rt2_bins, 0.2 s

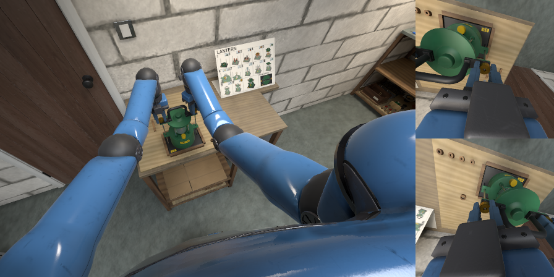R 682 -186 236, 0 0 -100, -44 90 0, 22. L 684 -22 236, 0 0 -100, -3 100 0, 24. Base. Camera 96 -26 885, 52 -20 -83, -36 -93 0

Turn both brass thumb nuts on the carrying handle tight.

0 128 128 129 128 128 100 208 128 128 128 128 128 100 206 128 128 128
